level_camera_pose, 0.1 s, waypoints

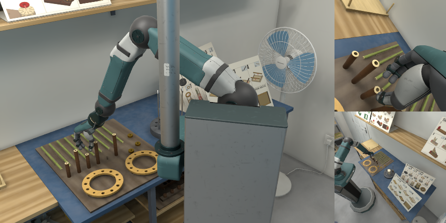R -344 800 1160, 0 100 0, -88 0 47, 28, tips 15 25 124, 24 68 125, 7 68 126. Base. Camera 1764, -1 48 88, 100 2 0
R414700540500600500412500547028t500500500i500500500m500500500 B500500500

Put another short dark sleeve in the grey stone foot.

R414708540500600500412500547027t500500501m500499500
